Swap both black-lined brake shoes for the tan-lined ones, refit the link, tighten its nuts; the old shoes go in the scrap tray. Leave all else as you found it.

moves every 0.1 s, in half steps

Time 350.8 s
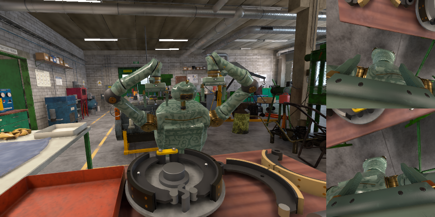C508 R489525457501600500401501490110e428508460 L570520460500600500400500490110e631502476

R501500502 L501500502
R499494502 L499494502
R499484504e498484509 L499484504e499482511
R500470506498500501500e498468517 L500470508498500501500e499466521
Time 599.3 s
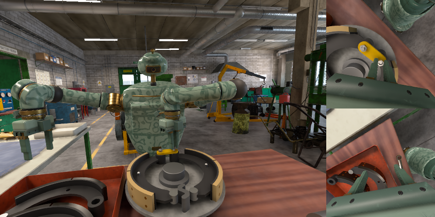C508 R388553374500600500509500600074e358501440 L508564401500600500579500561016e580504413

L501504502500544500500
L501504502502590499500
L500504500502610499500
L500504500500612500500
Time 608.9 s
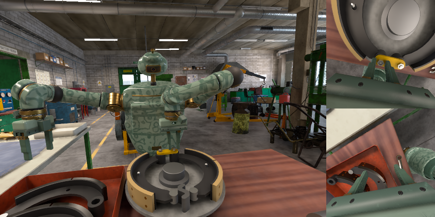C508 R388553374500600500509500600074e358500440 L508564401500600500403500475026e577491416

L500500500500386500500
L501498502500386500500
L501498502498388501500
L501498502498388501500
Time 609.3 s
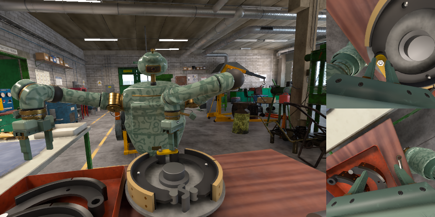C508 R388553374500600500509500600074e358500440 L508564401500600500454500411026e578493416

L501500502500386500500
L500500500500386500500e501508498
L500500500498386501500
L501500502498388501500
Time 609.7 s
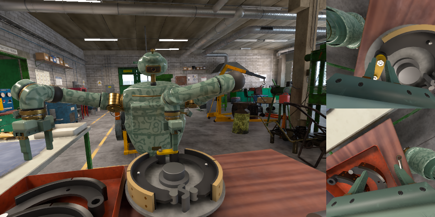C508 R388553374500600500509500600074e358501440 L508564401500600500535500406026e578495415

L501498502500388500500
L501498502500386500500
L498500501500386500500
L499500502498386501500
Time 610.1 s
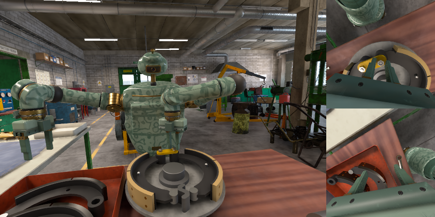C508 R388553374500600500509500600074e358501440 L508564401499600500593501464026e579499414

L501500502498386501500
L501500502500388500500
L500498500500388500500
L500498500500386500500
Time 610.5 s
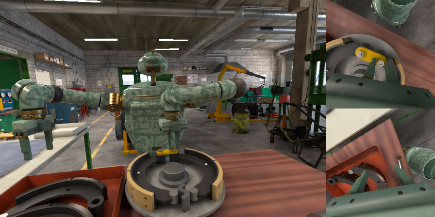C508 R388553374500600500509500600074e358501440 L508564401499600500589501545026e580503414

L501500502500386500500e501512498
L501500502499386498500
L501500502499388498500
L501498502500392500500
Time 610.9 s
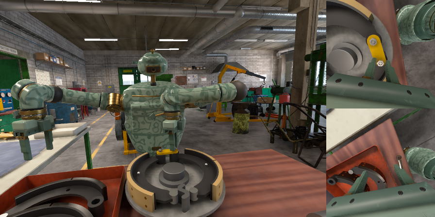C508 R388553374500600500509500600074e358501440 L508564401500600500527500596026e580506413

L501500502498410501500
L500500500498434501474
L500500500500466500500
L501498502502488499500
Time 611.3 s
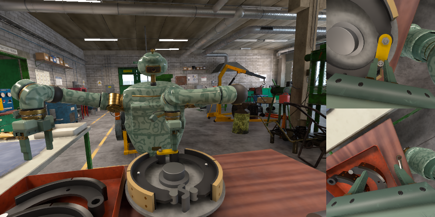C508 R388553374500600500509500600074e358501440 L508564401500600500487500599017e580510413

hold
hold
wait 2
L501498502500546500500
L501498502500594500500
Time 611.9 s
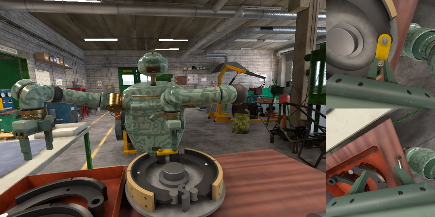C508 R388553374500600500509500600074e358501440 L508564401500600500499500600017e580509413

L501498502502612499500
L501498502502612499500
L501498502502612499500
L501498502500614500500
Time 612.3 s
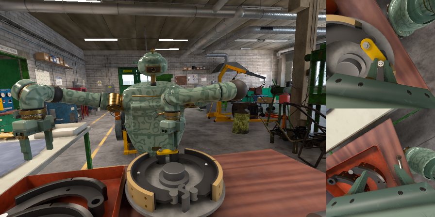C508 R388553374500600500509500600074e358501440 L508564401499600500573501568017e580505413

L501498502500614500500
L501498502500614500500
L501498502500614500500
L501498502500614500500
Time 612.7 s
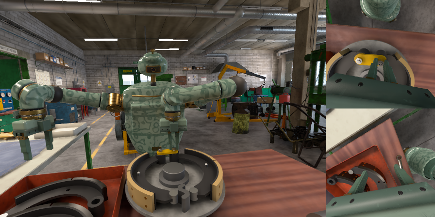C508 R388553374500600500509500600074e358501440 L508565401499600500600501491017e580501414

L501498502500612500500
L501498502499612498500
L500498500499614498500
L500498500500614500500
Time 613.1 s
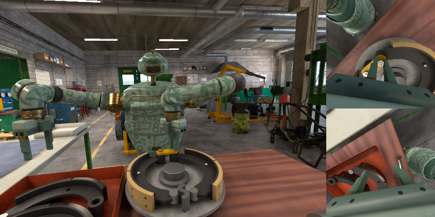C508 R388553374500600500509500600074e358501440 L508565401500600500560500420017e579497415

L500498500500614500500
L501498502500614500500
L501498502500612500500
L501498502500612500500
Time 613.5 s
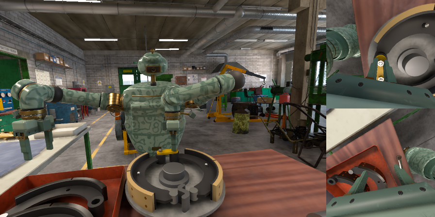C508 R388553374500600500509500600074e358501440 L508565401499600500481500402017e578495415

L501498502500614500500
L501498502500614500500
L501498502502614499500
L501498502499614498500
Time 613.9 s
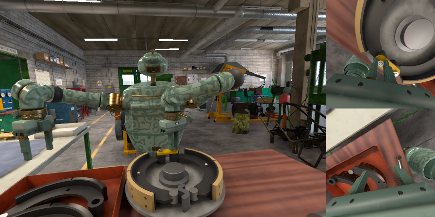C508 R388553374500600500509500600074e358501440 L508565401499600500414499449017e578492416

L501498502500612500500
L501496502500608500500
L501496502499590498500
L501496502499566498510
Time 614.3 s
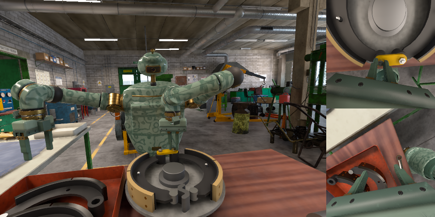C508 R388553374500600500509500600074e358501440 L508565401499600500403499523017e577491416

L501496502500536500509
L500498500500504500500
L500500500500454500500e496494501
L501500502499412498500
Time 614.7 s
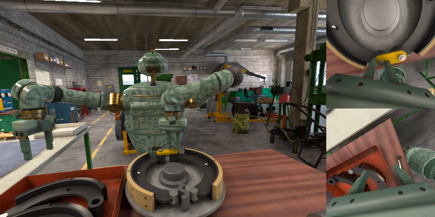C508 R388553374500600500509500600074e358501440 L508565401499600500403499525026e577490417

L501498502500392500500
L501500502500386500500
L500500500500386500500
L498500501500386500500
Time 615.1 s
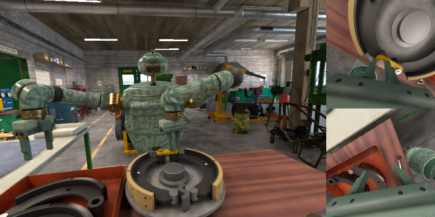C508 R388553374500600500509500600074e358501440 L508565401500600500416500446026e577491416

L501498502498386501500
L501500502498386501500
L500500500500388500500
L500498500500388500500
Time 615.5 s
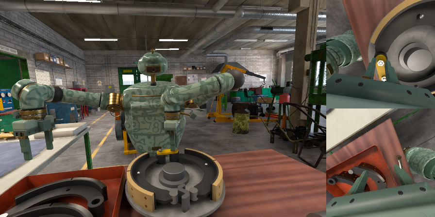C508 R388553374500600500509500600074e358501440 L508565401500600500484500401026e578494415

L501498502498386501500
L501498502498386501500
L501500502500386500500
L500500500500386500500
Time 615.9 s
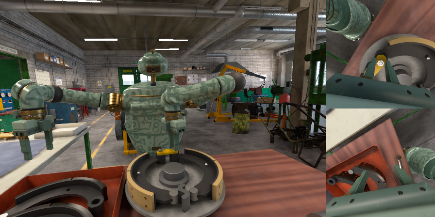C508 R388553374500600500509500600074e358501440 L508564401500600500563500422026e579497415

L500500500500388500500
L501500502500388500500
L501500502498386501500
L501500502498386501500
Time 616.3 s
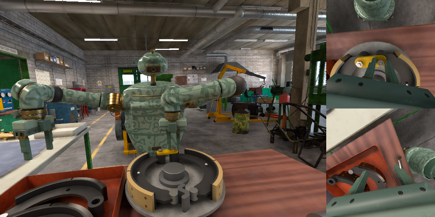C508 R388553374500600500509500600074e358501440 L508565401499600500600501494026e580501414

L501498502500388500500e499510498
L501498502500388500500
L498498501500386500500
L501500502500386500500
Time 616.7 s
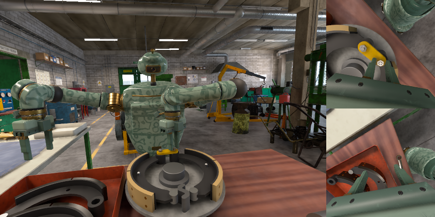C508 R388553374500600500509500600074e358501440 L508564401499600500571501570026e580504413

L501500502499386498500
L501500502499390498500
L498500501500412500500
L500500500500436500474
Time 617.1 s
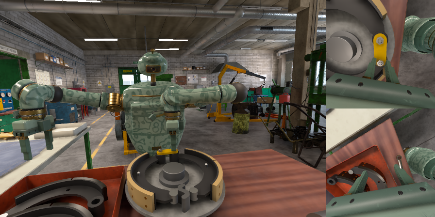C508 R388553374500600500509500600074e358501440 L508565401500600500502500600026e580509413

L501500502500464500500
hold
hold
hold
hold
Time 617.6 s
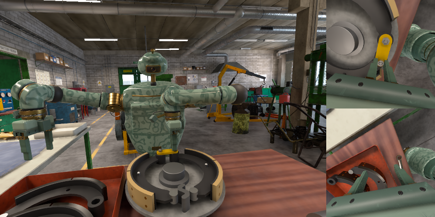C508 R388553374500600500509500600074e358501440 L508565401500600500486500599017e580510413

hold
L501500502500546500500
L501500502500594500500
L501500502500612500500
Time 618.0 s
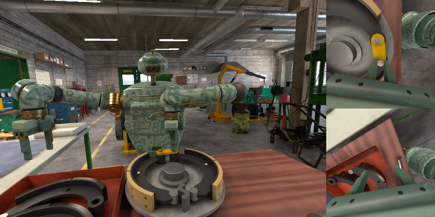C508 R388553374500600500509500600074e358501440 L508565401500600500530500596017e580508413

L501500502500612500500
L501498502500614500500
L501498502502614499500
L501498502502614499500
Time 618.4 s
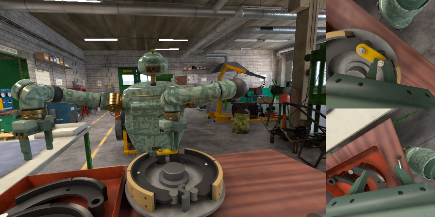C508 R388553374500600500509500600074e358501440 L508565401500600500591500542017e580503413

L501498502500612500500
L501498502500612500500
L501498502502614499500
L500498500502614499500
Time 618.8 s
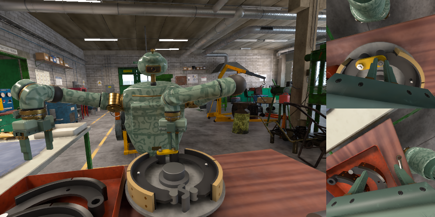C508 R388553374500600500509500600074e358501440 L508565401500600500592500461017e579500414

L500498500500614500500
L500498500500614500500
L500498500500612500500
L500498500500612500500
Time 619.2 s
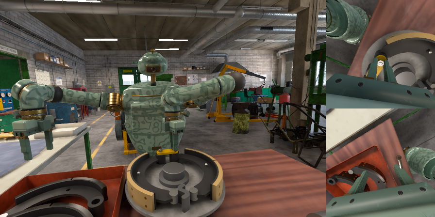C508 R388553374500600500509500600074e358501440 L508565401500600500533500405017e579496415

L501498502500614500500
L501498502500614500500
L501498502502612499500
L501498502502614499500
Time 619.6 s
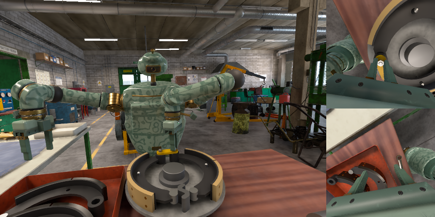C508 R388553374500600500509500600074e358501440 L508565401499600500451499413017e578494415

L501498502502614499500
L501498502502612499500
L501498502501612498500
L501498502499614498500
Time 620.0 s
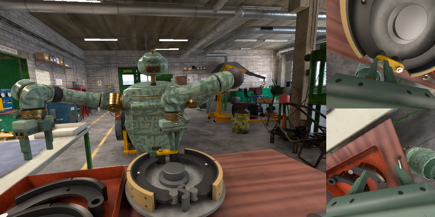C508 R388553374500600500509500600074e358501440 L508565401499600500403499477017e578492416

L501498502499610498500
L501498502499590498500
L501498502499564498510
L501498502499536498509
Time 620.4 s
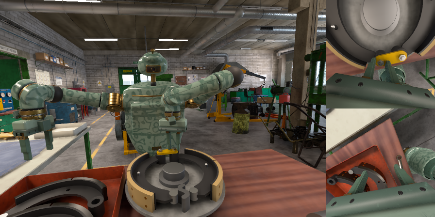C508 R388553374500600500509500600074e358501440 L508565401499600500407499535027e577490416

L500498500499506498500
L500498500500456500500e496494501
L500498500500410500500
L501500502500390500500
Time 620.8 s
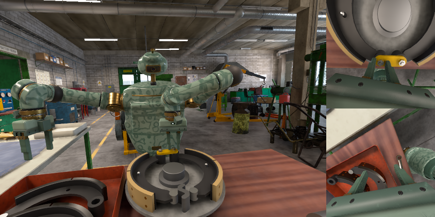C508 R388553374500600500509500600074e358500440 L508565401500600500400500495026e577490417

L501500502500388500500
L501500502500386500500
L500500500498386501500
L501498502498386501500
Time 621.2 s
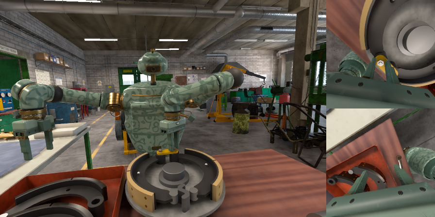C508 R388553374500600500509500600074e358500440 L508565401500600500437500423026e577492416

L501498502500386500500
L500500500500388500500
L500500500500388500500
L501500502498386501500
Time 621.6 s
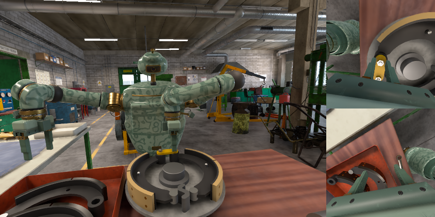C508 R388553374500600500509500600074e358500440 L508565401500600500515500401026e578495415

L501500502498386501500
L501498502500386500500
L500498500500386500500e501508498
L498500501500388500500
